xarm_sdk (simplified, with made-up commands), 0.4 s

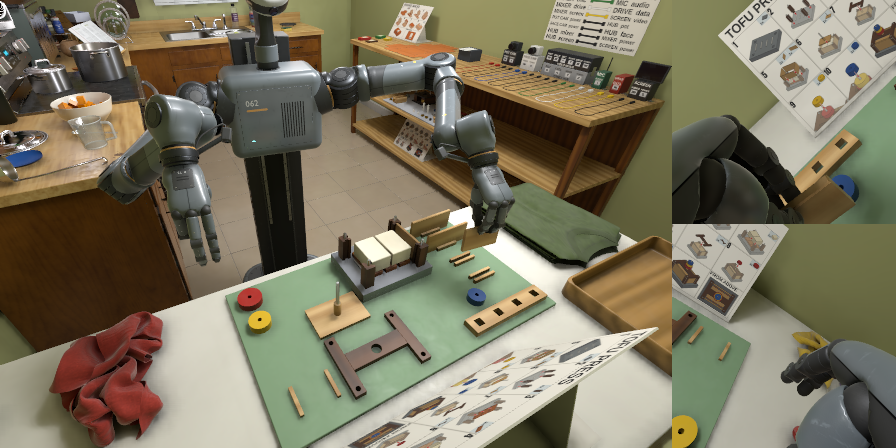R 590 -223 254, 0 0 -100, 100 0 0, 96, tips 16 -12 122, 29 106 123, 6 107 124, -13 40 66. L 641 372 175, 5 1 -100, -100 -1 -5, 3, tips 17 -36 123, 24 -55 125, 6 -55 124, -13 -42 57. Camera 1155 -154 672, -76 25 -60, 31 95 0
right.set_servo_cartesian([589.7, -223.1, 253.6, 179.9, -0.1, 89.9])
right.set_gripper_position(850)
right.move_thumb(16.5, -12.4, 121.8)
right.move_index(29.1, 105.9, 123.5)
right.move_middle(5.6, 106.8, 124.5)
right.move_ring(-13.1, 40.3, 66.2)
left.set_servo_cartesian([641.3, 372.3, 175.0, -176.9, 0.6, -89.4])
left.set_gripper_position(23)
left.move_thumb(16.7, -35.7, 123.2)
left.move_index(24.2, -55.0, 124.6)
left.move_middle(5.6, -54.7, 124.5)
left.move_ring(-13.5, -41.9, 57.2)

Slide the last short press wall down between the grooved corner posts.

right.set_servo_cartesian([589.8, -223.1, 253.6, 179.9, -0.1, 89.9])
right.move_thumb(16.6, -11.9, 122.2)
right.move_index(29.1, 105.4, 123.8)
right.move_middle(5.6, 106.9, 124.3)
right.move_ring(-13.2, 40.3, 66.3)
left.set_servo_cartesian([622.1, 317.7, 210.6, -172.1, 1.4, -106.7])
left.set_gripper_position(0)
left.move_thumb(18.9, -54.4, 116.0)
left.move_index(23.2, -45.0, 120.7)
left.move_middle(5.6, -45.0, 119.6)
left.move_ring(-13.2, -41.1, 57.6)
